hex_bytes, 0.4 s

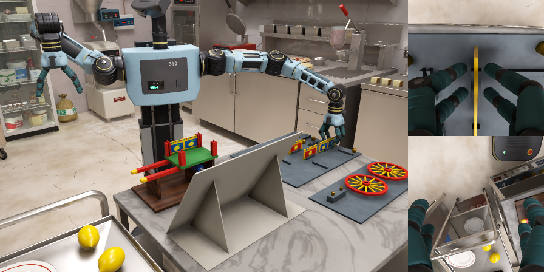R -508 280 1165, 0 100 0, 96 0 28, 112, tips 19 -66 131, 19 66 131, -19 66 131, -19 -66 131. L 559 601 1423, 0 100 0, 62 0 -79, 20, tips 18 18 131, 19 -18 131, -19 -18 131, -19 18 131. Base. Camera 645, -1 37 93, 100 2 0

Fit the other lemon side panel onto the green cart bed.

800800800800800800000800800800800800800800800800800800800800800800800800800F5D8007AF80180084B80180084D8008007AD800800800800
